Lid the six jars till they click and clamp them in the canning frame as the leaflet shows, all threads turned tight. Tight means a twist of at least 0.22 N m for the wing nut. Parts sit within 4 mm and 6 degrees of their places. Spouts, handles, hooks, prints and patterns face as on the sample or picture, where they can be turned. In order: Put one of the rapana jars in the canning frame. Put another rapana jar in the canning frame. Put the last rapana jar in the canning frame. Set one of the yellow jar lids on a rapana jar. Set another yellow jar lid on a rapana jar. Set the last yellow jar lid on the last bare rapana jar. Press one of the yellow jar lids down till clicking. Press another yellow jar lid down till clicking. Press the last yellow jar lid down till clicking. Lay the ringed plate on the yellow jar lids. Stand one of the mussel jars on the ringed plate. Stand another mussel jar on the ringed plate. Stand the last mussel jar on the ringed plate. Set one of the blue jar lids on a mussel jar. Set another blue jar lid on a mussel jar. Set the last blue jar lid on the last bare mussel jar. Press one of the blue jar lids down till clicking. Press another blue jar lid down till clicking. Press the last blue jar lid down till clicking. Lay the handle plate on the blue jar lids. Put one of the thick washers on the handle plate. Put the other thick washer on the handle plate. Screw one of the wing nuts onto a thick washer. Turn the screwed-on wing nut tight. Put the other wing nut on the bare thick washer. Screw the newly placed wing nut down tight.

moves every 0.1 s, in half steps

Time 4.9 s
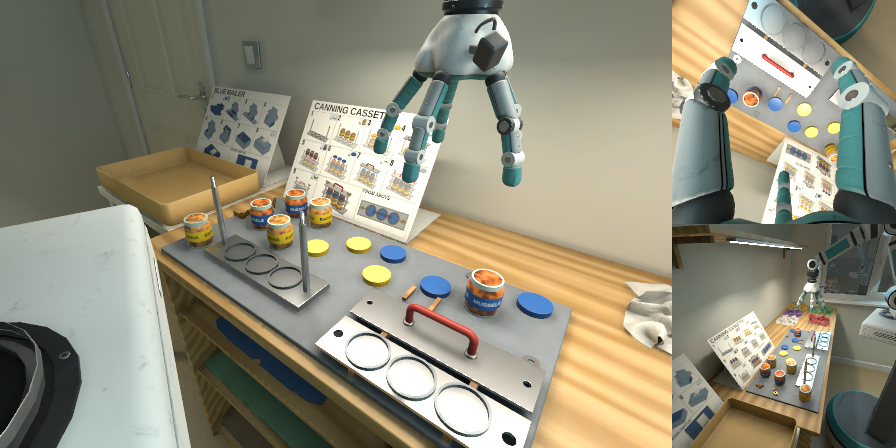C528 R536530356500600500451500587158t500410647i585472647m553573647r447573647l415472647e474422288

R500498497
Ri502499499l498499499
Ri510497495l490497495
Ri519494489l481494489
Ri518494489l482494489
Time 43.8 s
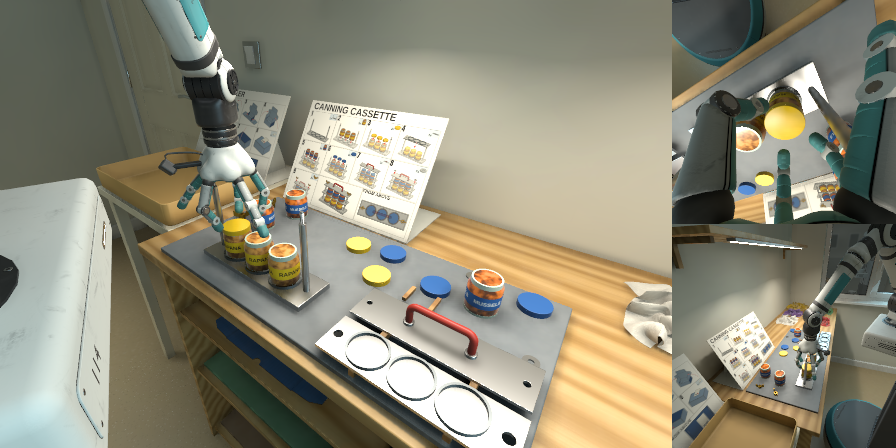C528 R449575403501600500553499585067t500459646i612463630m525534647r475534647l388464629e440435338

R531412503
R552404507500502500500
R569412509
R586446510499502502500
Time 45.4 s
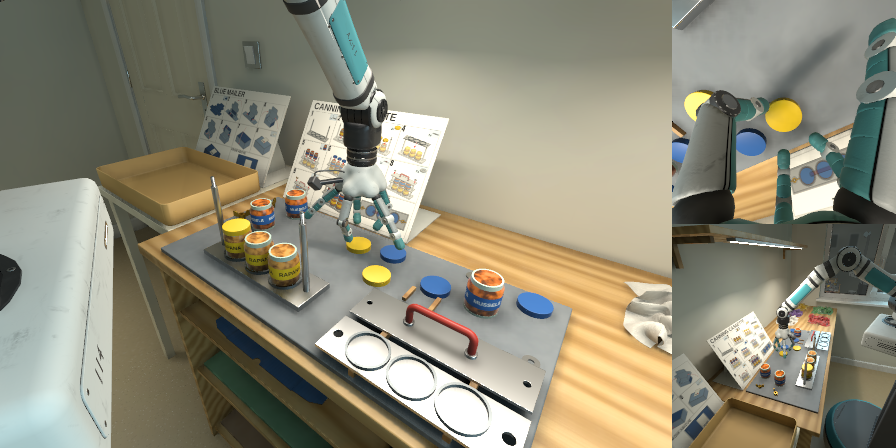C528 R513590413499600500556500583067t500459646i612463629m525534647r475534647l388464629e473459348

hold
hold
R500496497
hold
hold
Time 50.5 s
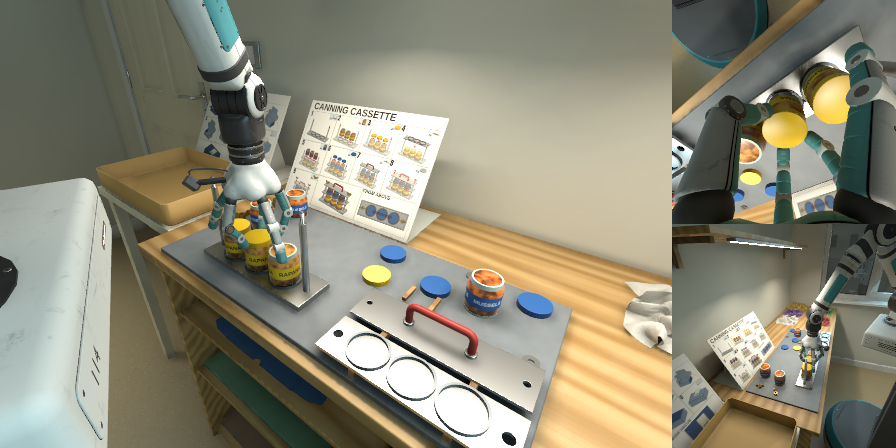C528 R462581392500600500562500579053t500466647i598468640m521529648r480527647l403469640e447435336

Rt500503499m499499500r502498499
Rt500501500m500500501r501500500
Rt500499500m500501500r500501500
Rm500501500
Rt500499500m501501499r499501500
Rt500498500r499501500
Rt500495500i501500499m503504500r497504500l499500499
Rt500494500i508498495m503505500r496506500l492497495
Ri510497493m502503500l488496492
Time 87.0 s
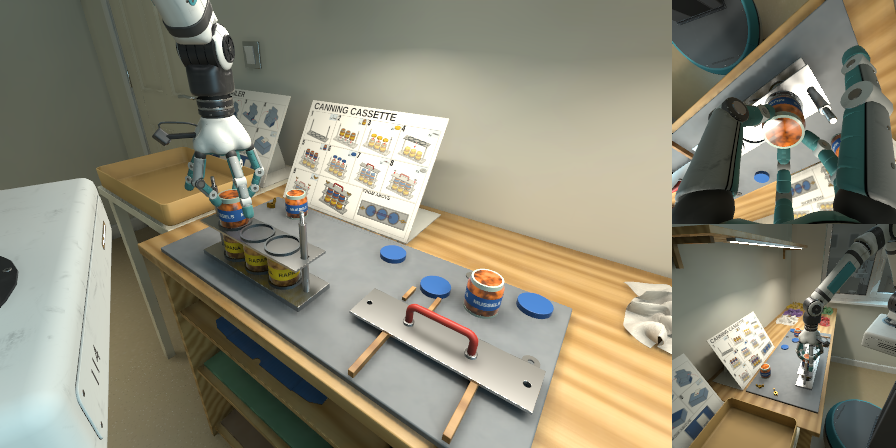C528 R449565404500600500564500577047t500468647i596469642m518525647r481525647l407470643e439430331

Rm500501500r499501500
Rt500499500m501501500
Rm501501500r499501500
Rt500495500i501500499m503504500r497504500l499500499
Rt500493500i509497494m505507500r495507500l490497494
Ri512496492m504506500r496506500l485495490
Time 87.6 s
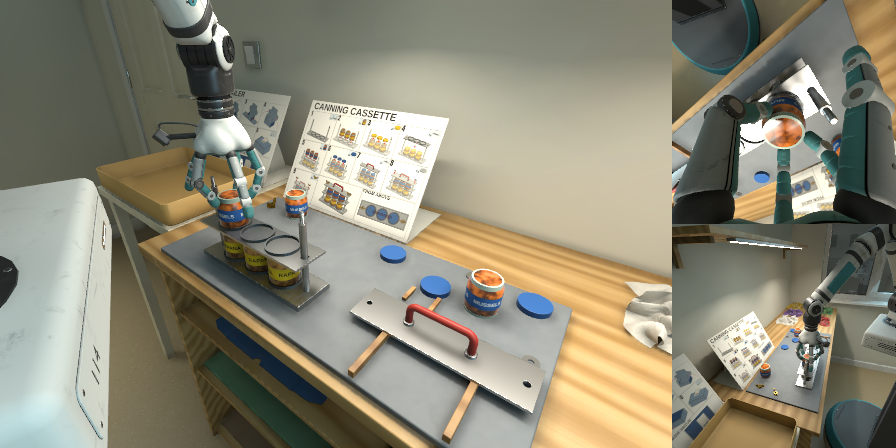C528 R449565404500600500564500577056t500463647i597469641m521529647r479529647l405469642e439430331

Ri512496491l485495490
R500498497i508497493l490497492
Ri506498494l494498495
R500486497l497499497
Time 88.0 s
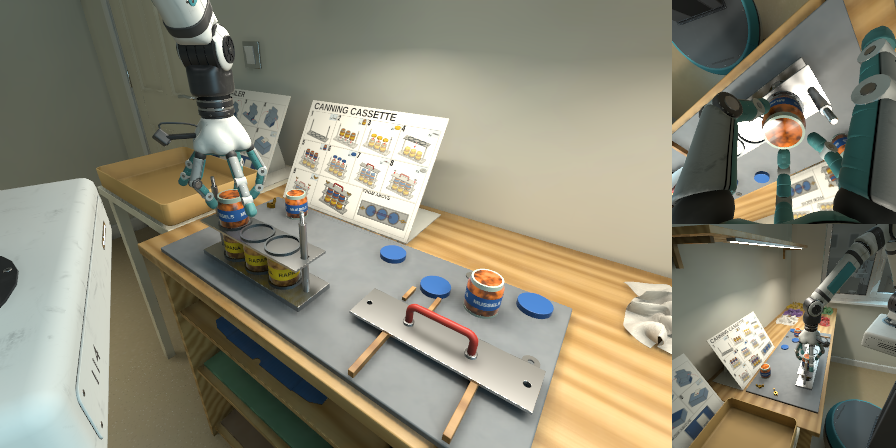C528 R449565404500600500564500577064t500460647i610465632m523533647r476532647l391465633e439430331

R500462500i503499497
R513456524l496499496
R535470567
R552498597500498500500
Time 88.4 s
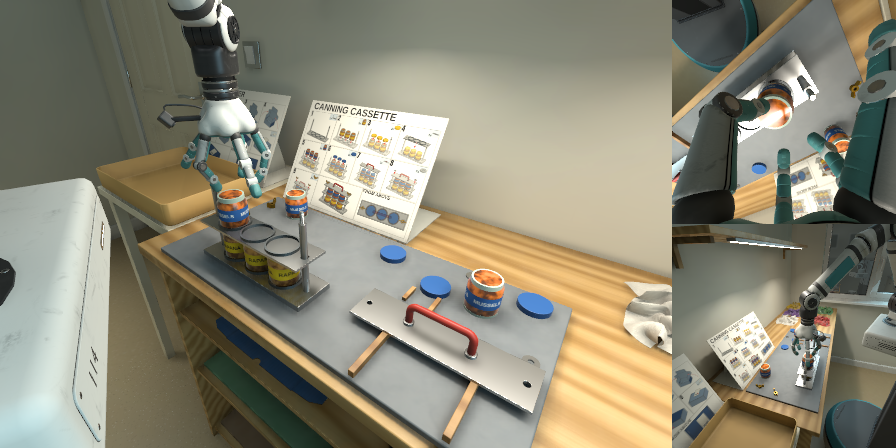C528 R452558410500600500564500577064t500460647i612464629m523533647r476533647l390464632e440431332

R555524608
R557542606500498500500
R555552602
R553554598501498498500
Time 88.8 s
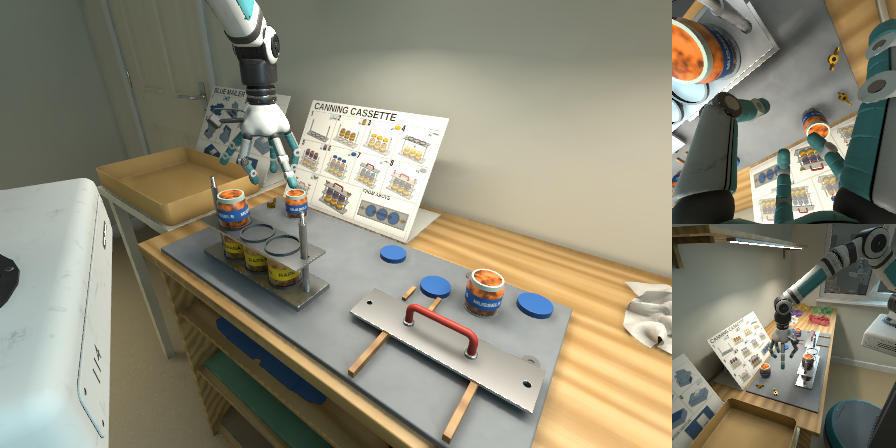C528 R464566434500600499562501578064t500460647i612464629m523533647r476533647l390464631e447448350

R550552595
R542544580503498500500
R529532556
R515516531
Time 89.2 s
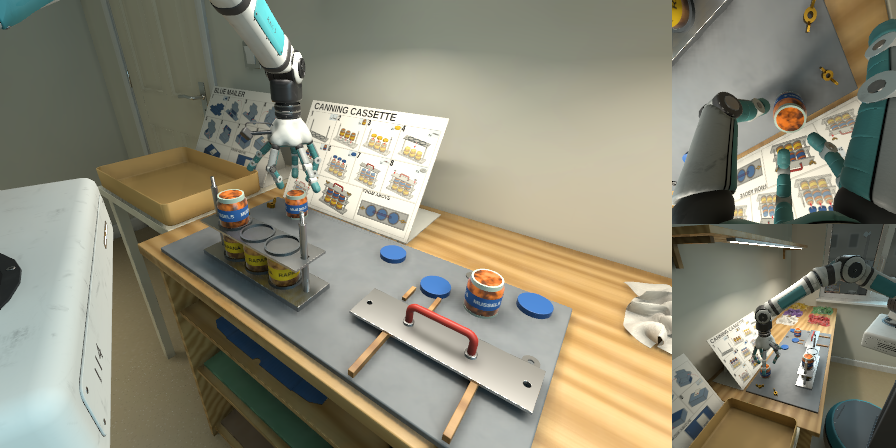C528 R473576452499600499561501579064t500460647i612464629m523533647r476533647l390464631e452468362

R507504511
hold
hold
hold
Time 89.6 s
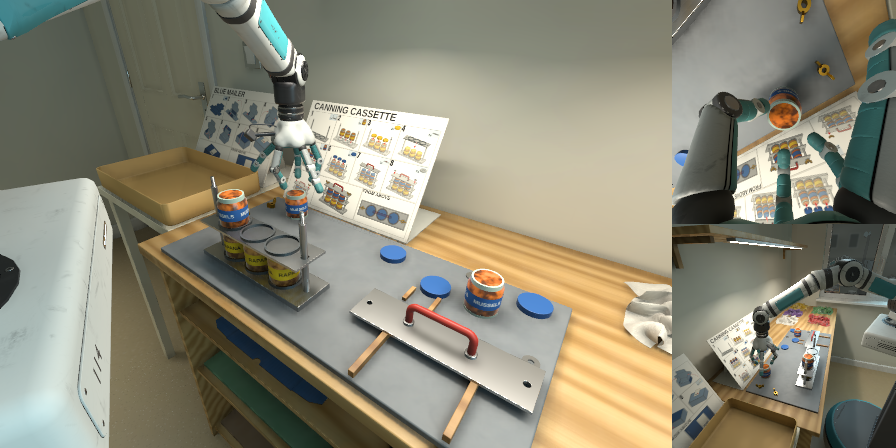C528 R474577454500600500561500579064t500460647i612464629m523533647r476533647l390464631e452471363

hold
R497498497
hold
R497496497
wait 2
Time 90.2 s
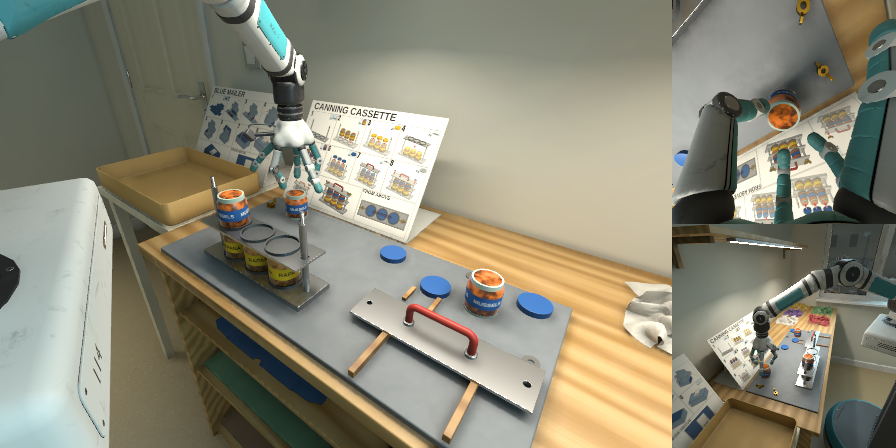C528 R474577454500600500561500579064t500460647i612464629m523533647r476533647l390464631e452471363

hold
R501518496500498500500
R501538496
R500542497
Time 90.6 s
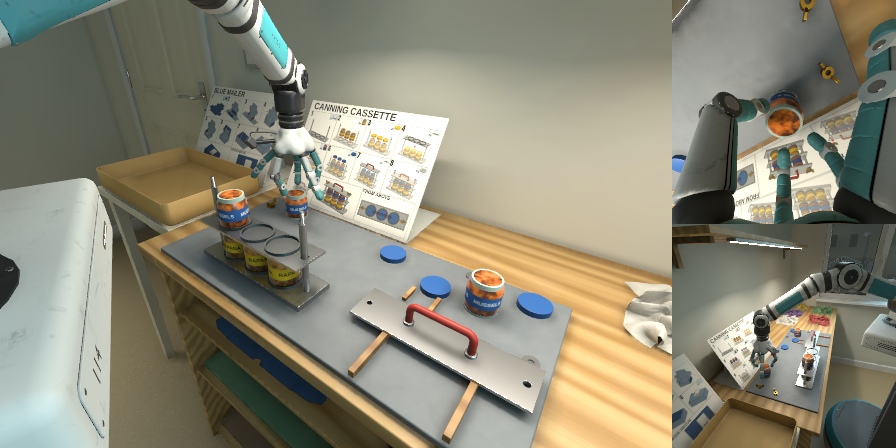C528 R474582454500600500561500579064t500460647i612464629m523533647r476533647l390464631e453473364

R498534499
R498518496
hold
R500496497
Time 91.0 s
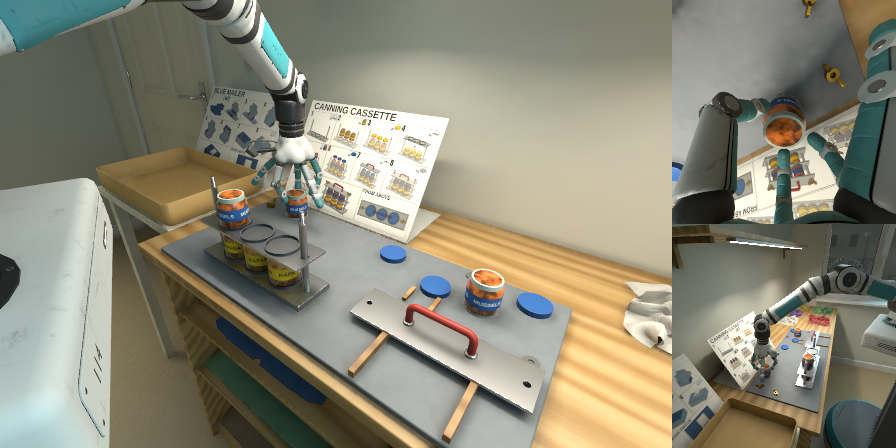C528 R474586454500600500561500579064t500460647i612464629m523533647r476533647l390464631e453476365

hold
Rt500503500m499497500r502498500l498499498
Rt500507500m497494500r504495500
Rt500510500m495492500r506493500
Rt500511500m493491500r506491500
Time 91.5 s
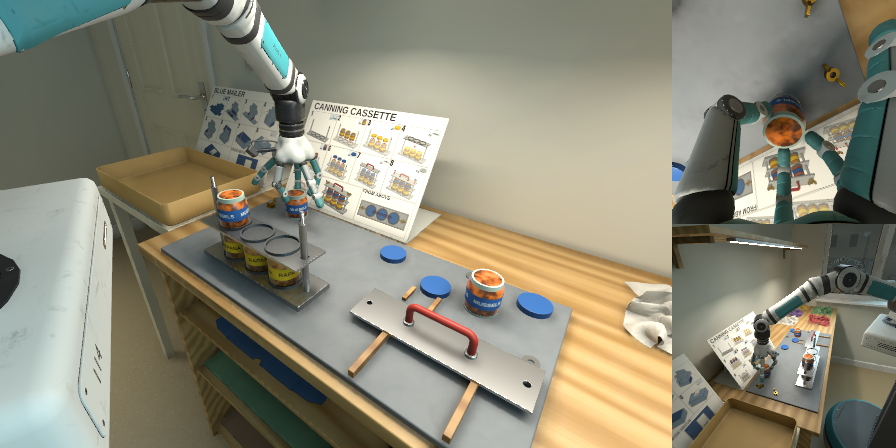C528 R474586454500600500561500579054t500466647i612464629m521528647r479529647l389464631e453476365

Rt500506499m493490499r507491499l498499498
Rt500500499m499498499r503495499
Rt500506497i499500501m498496497r502497498
Rt500510496i497501503m496495497r503497497l502501502
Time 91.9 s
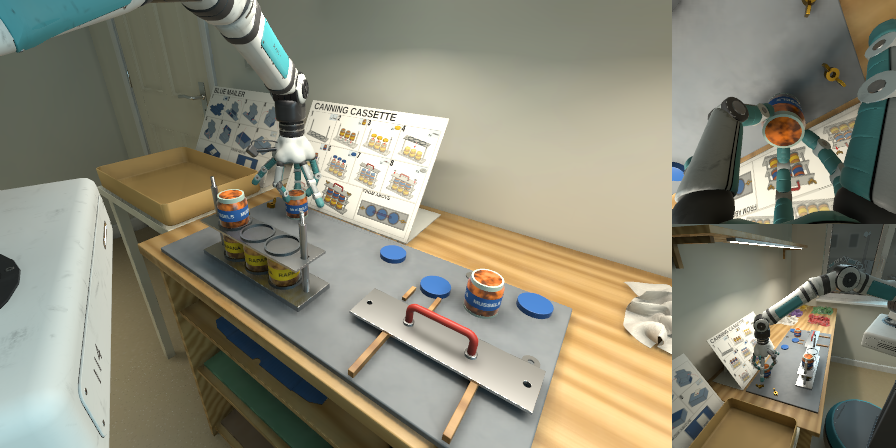C528 R474586454500600500561500579046t500468647i612464629m518525647r482524647l388463630e453476365

R498494496i495502505l505502505
R498478493i494502505m496495498l507502506
R496458486i494502505r503495498l507502505
R493436462i494502505r504495498l505502504
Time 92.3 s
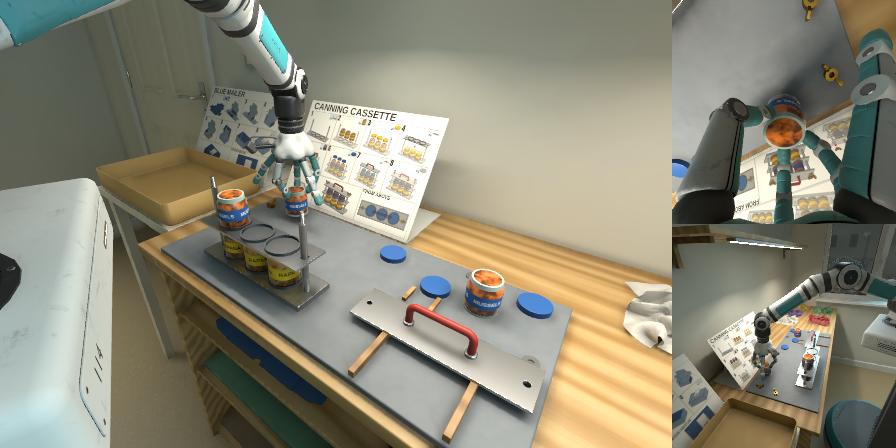C528 R474582453500600500561500579046t500470647i606466635m518526647r482525647l395466636e452472364

R488420440i494502504m496493497l505502504
R485416422500498500500t500507498i494502504l506502504
R482422411i494502504l504501503
R481428405500498500500i493502504l502500501
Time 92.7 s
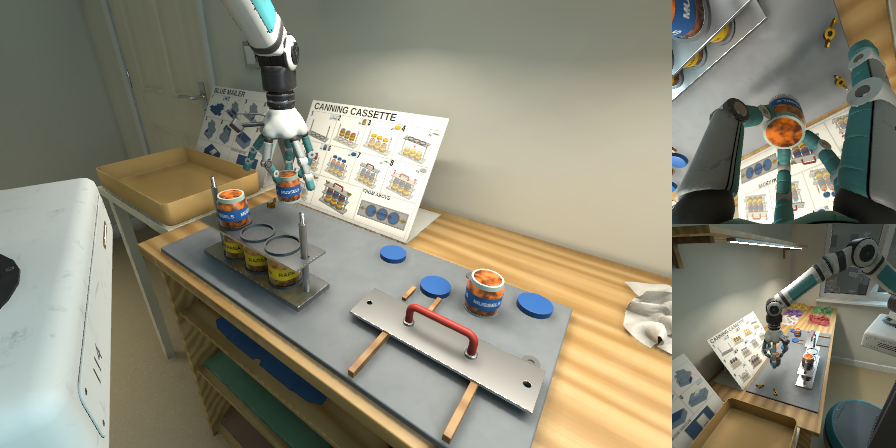C528 R471566437500600501560499580046t500470647i600468639m518525647r482525647l401468640e450450351

R481430405l501500501
R481428405497498500500
R481428405497498500500
R480430404i499500501l497499498
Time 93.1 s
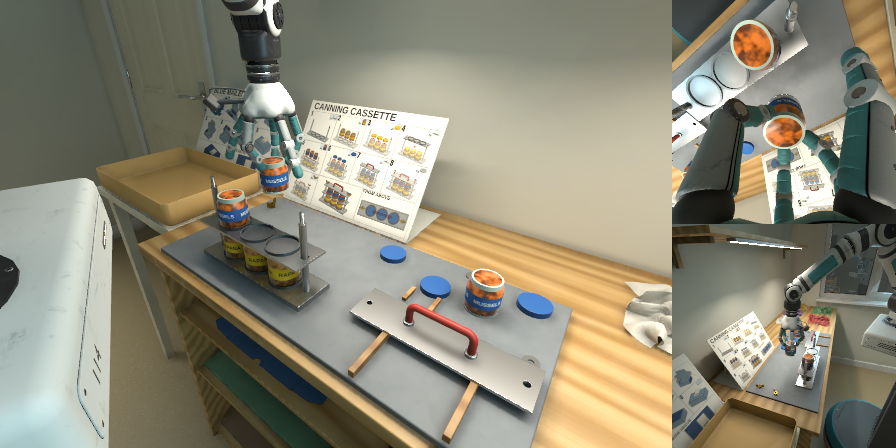C528 R467551417500600501559499581046t500470647i594469642m518525647r482525647l401468641e446433333

R479438401500498500500
R479468398
R481506402497498500500
R488550434
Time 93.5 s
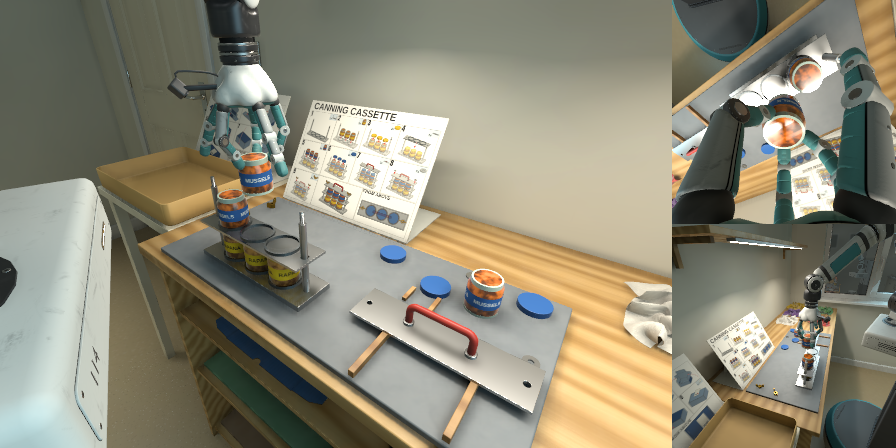C528 R463545395500600501558499582046t500470647i594469643m518525647r482525647l398467639e441423315

R495578472
R500572494
R501548498
R500520497
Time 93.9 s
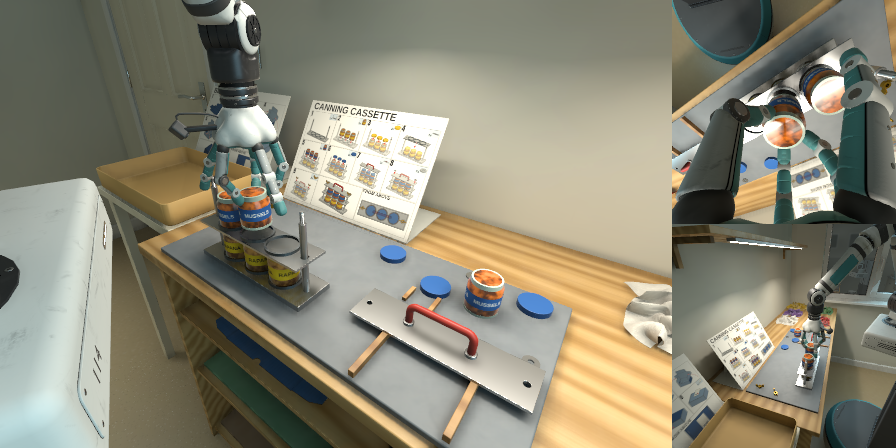C528 R462560392500600500557500582046t500470647i594469643m518525647r482525647l398467639e443426321

hold
hold
hold
R500506497
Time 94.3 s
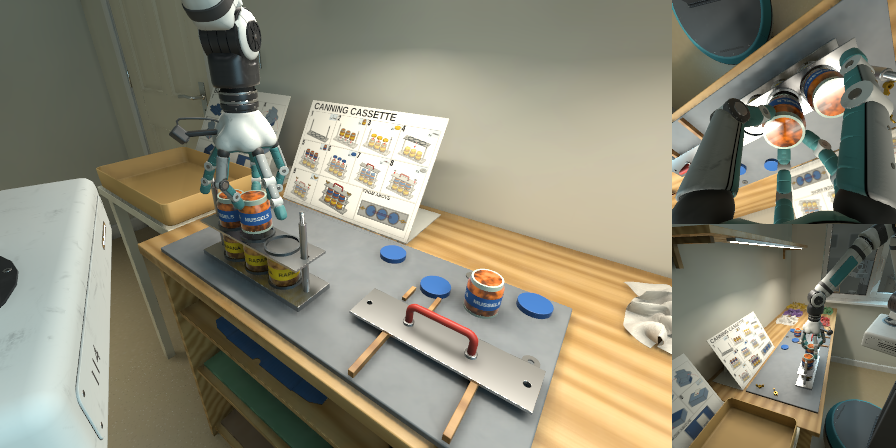C528 R462560392500600500558500582046t500470647i594469643m518525647r482525647l398467639e443426322

R500516497
R500518497
R498514499
R500508497
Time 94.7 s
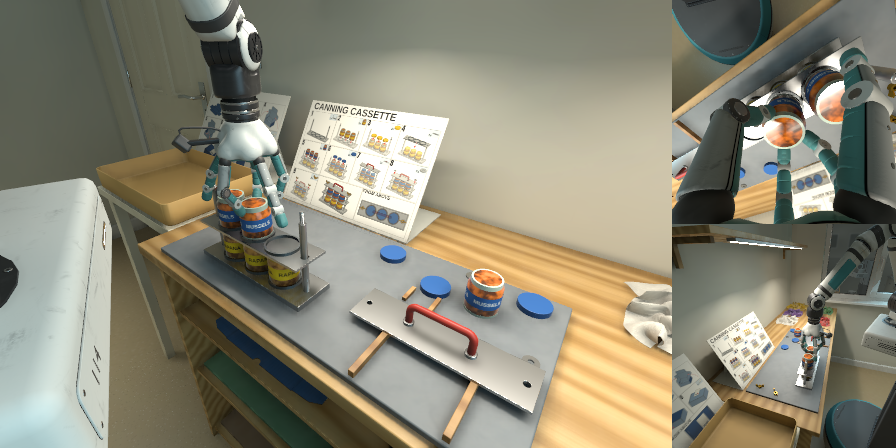C528 R462564392500600500558500582046t500470647i594469643m518525647r482525647l398467639e444427324

R500500497
hold
hold
Rt500506498m498495498r502497499
Rt500502499m499498499r501499499
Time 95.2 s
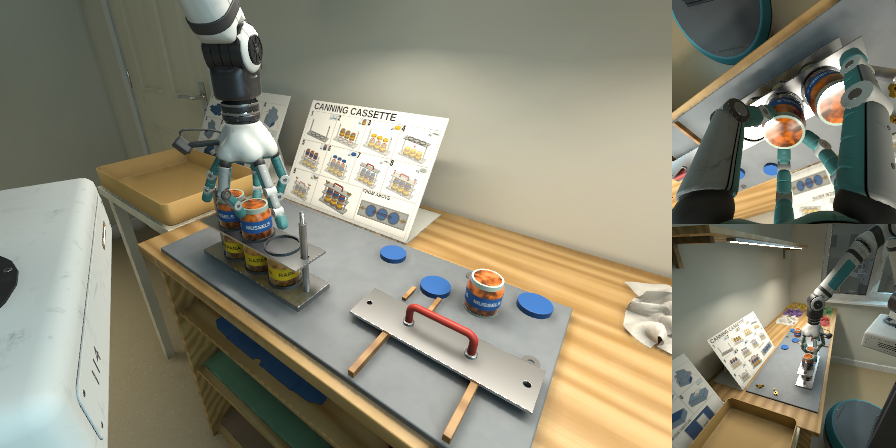C528 R462565392500600500558500582046t500470647i594469643m518525647r482525647l398467639e444427325

Rt500499500m500501500r500501500
hold
Rt500499500m500501500r499500500
Rt500499500m501501500r499501500
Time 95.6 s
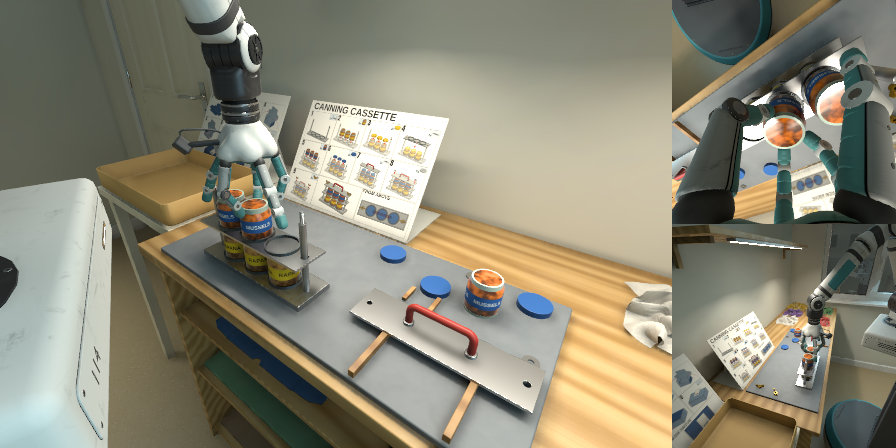C528 R462565392500600500558500582049t500468648i594469643m519527647r481527647l398467639e444427325

Rt500497500m502502500r498503500
R500500497t500493500i506498496m504504500r496505500l496499497
Rt500492499i512496492m504505499r495506499l494498495
Rt500495499i513496491r497504500l492498493
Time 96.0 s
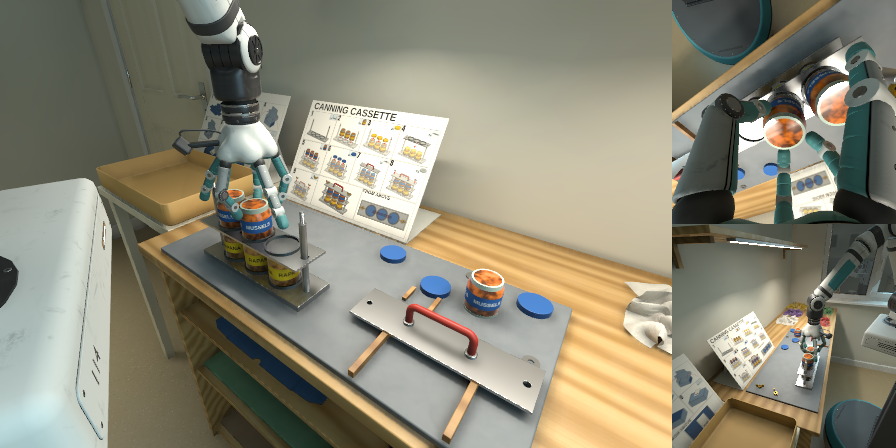C528 R462565392500600500558500582061t500461647i601467639m522531647r477531646l395466636e444427325

Ri512496491r499502500l493498494
Ri509497493l493498494
R500494497i506498495l493498494
R504478495l496499496
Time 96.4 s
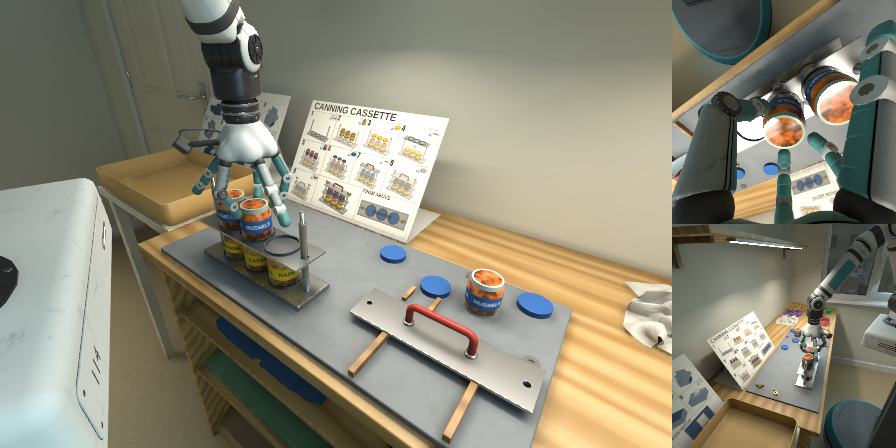C528 R462564392500600500557500582064t500460647i612463630m523532646r476533647l389464631e444427325

R515458492i501500499
R547446485
R579444475i502499498l497499497
R603458469
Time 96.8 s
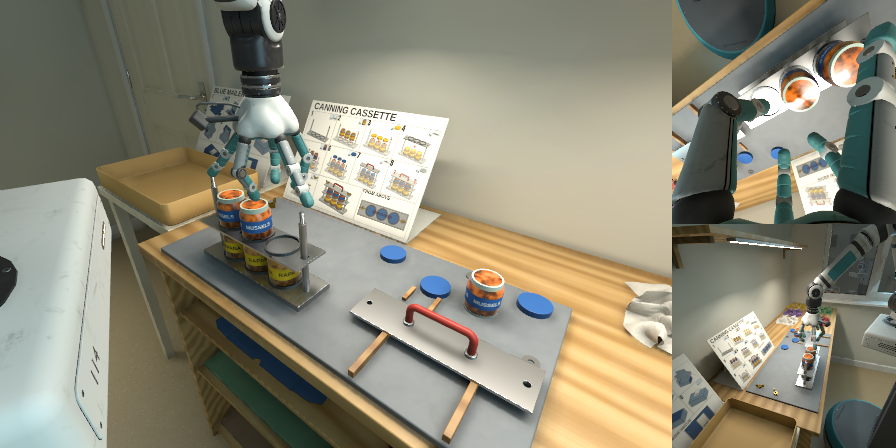C528 R475553389500600501557500582064t500460647i611464631m523532646r477533647l390464632e445424317

R612474467500498500500
R616490465i501500499
R616502465
R616518465
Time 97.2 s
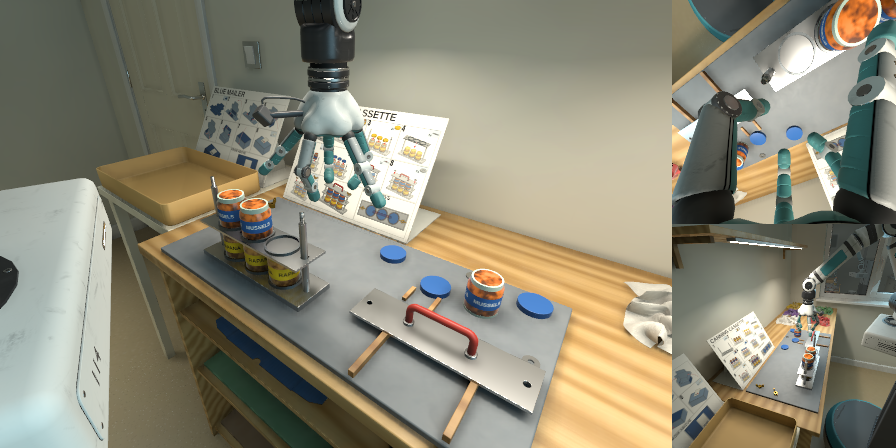C528 R500552382499600501557500582064t500460647i612464630m523532646r477533647l389464631e454425316

R615528467
R614536465i502499498
R611538466
R611538466
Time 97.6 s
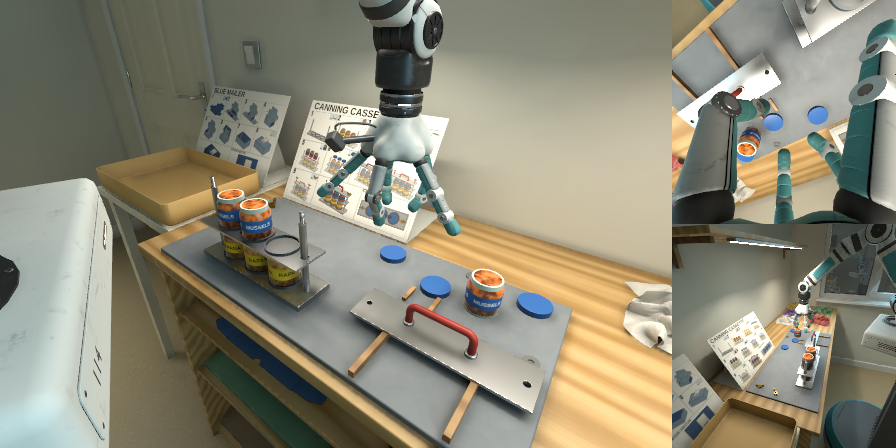C528 R525560375499600500557500582064t500460647i612463630m523532646r477533647l389464631e467432319

R611538466i501500499
R609540467
R609540467
R605540469500498497500
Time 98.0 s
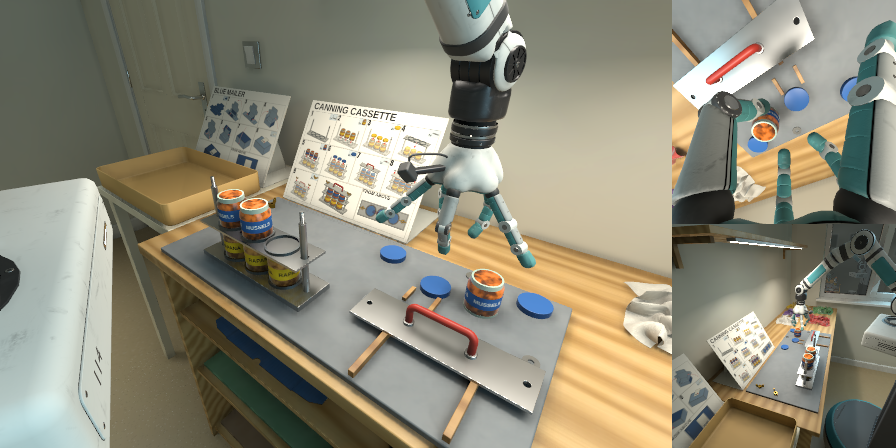C528 R550569368499600500557500582064t500460647i611464631m523532646r477533647l389464631e483442321

R596540471
R568536479
R537528487i502499498
R514514493
